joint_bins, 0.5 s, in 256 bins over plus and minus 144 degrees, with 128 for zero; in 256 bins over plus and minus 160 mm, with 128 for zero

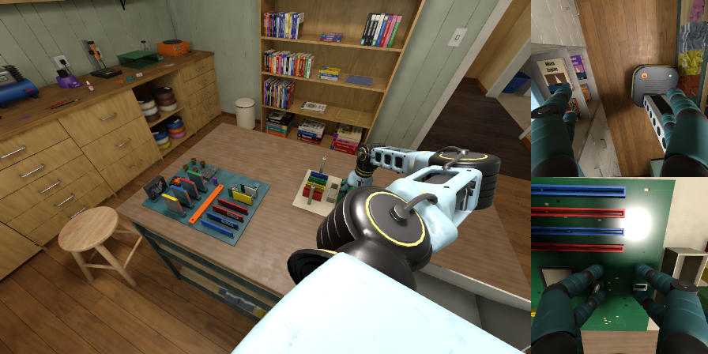R joints 102 120 -129 71 -87 61 120, 116 -703 36, 0 0 -100, 98 21 0, 37, tips 19 -27 131, 19 27 131, -19 27 131, -19 -27 131. L joints 99 104 -96 139 -90 93 -55, 299 356 232, 0 0 -100, 0 -100 0, 112, tips 19 66 131, 19 -66 131, -19 -66 131, -19 66 131. Torso joints 757. Base. Head -55 44. Camera 98 -69 661, 41 -59 -70, -82 -57 0

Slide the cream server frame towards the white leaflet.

123 134 131 140 124 127 135 86 128 128 128 128 128 128 128 128 128 128 128 128 128 129 128 128 128 128 127 255 128 128 128 128 128 128 128 128 128 128 128 128 128 128 128 128 128 128
